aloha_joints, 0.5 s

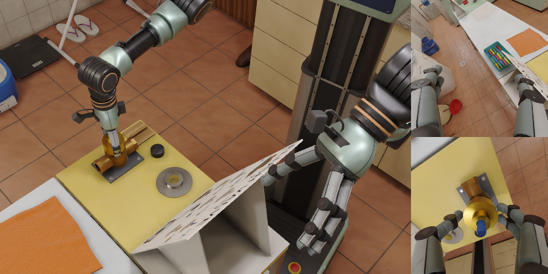R joints 4 23 83 23 -88 122, 437 -388 94, 0 0 -100, -57 -82 0, 60, tips 0 -39 146, 12 39 147, -12 39 147. L joints 26 -7 123 10 -103 49, 590 152 485, 70 -28 -66, -60 -72 -34, 126, tips 0 75 145, 12 -74 147, -12 -74 147. Torso joints 931. Base. Camera 938 245 1036, -53 -36 -77, -57 82 1
[0.448, -0.116, 2.152, 0.175, -1.790, 0.848, 1.00, 0.000, 0.075, 0.145, 0.012, -0.074, 0.147, -0.012, -0.074, 0.147, 0.073, 0.399, 1.454, 0.399, -1.537, 2.128, 0.48, 0.000, -0.039, 0.146, 0.012, 0.039, 0.147, -0.012, 0.039, 0.147, 0.931, 0.000, 0.000, 0.000]

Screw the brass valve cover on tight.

[0.448, -0.116, 2.152, 0.175, -1.789, 0.848, 1.00, 0.000, 0.075, 0.145, 0.012, -0.074, 0.147, -0.012, -0.074, 0.147, 0.065, 0.402, 1.463, 0.401, -1.535, 1.024, 0.48, 0.000, -0.039, 0.146, 0.012, 0.039, 0.147, -0.012, 0.040, 0.147, 0.931, 0.000, 0.000, 0.000]
